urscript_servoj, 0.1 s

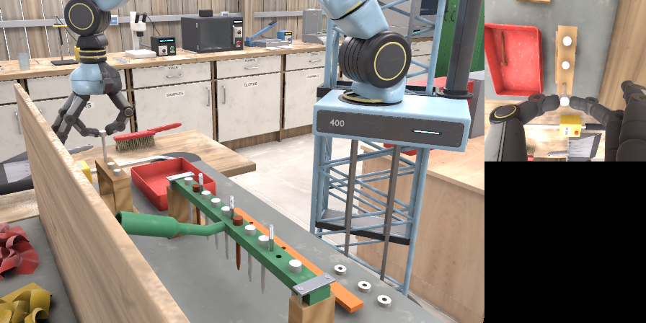R joints 47 35 -16 99 13 47 -34, 416 -584 177, 1 -1 -100, 82 -57 2, 14, tips 0 -21 157, 30 107 170, 0 16 160, -30 109 169. Torso joints 523. Camera 1210 144 495, -85 -38 -36, -40 92 -1
servoj([0.8181, 0.6036, -0.2814, 1.7298, 0.2266, 0.8264, -0.5982])
rq_move(232)
set_thumb([0.000, -0.021, 0.157])
set_index([0.030, 0.107, 0.170])
set_middle([0.000, 0.016, 0.160])
set_ring([-0.030, 0.109, 0.169])
set_torso([0.523])

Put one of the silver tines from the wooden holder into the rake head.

servoj([0.7999, 0.5543, -0.3006, 1.6984, 0.1979, 0.9149, -0.5723])
rq_move(255)
set_thumb([0.000, -0.017, 0.156])
set_index([0.030, 0.100, 0.174])
set_middle([0.000, 0.010, 0.157])
set_ring([-0.030, 0.103, 0.172])
